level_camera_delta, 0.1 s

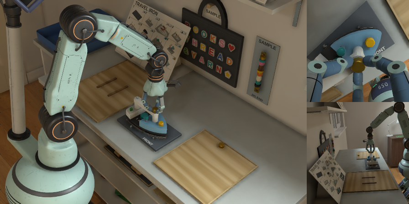R 13 1121 1374, 0 100 0, -47 0 -88, 20, tips 0 -17 145, 16 9 146, -16 9 146. Base. Camera 1261, 0 62 78, 100 0 0

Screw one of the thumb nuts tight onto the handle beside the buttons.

R500499500500540499485t500508496i489495495m510494496
